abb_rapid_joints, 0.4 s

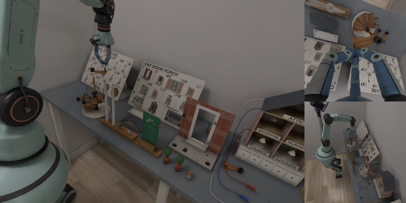R joints -12 5 100 -1 67 -63, 415 94 1116, -2 2 -100, 25 97 1, 0, tips 0 -8 146, 6 4 146, -7 4 146. Torso joints 270. Base. Camera -152 -559 1418, 73 44 -52, 57 -82 10
MoveAbsJ [-12.4,5.4,100.1,-0.5,67.4,-63.2], vmax, fine, tool0;
g_MoveTo 0.0;
Set_thumb [0.0,-8.2,145.9];
Set_index [6.4,3.7,146.3];
Set_middle [-7.4,4.1,145.9];
Set_torso [270.2];
Set_base [0.0,0.0,0.0];

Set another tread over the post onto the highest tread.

MoveAbsJ [-11.8,6.2,101.0,0.0,65.5,-64.1], vmax, fine, tool0;
Set_thumb [0.0,-0.1,141.6];
Set_index [-4.1,-2.1,139.9];
Set_middle [2.8,-1.4,139.7];
Set_base [0.0,0.1,0.0];
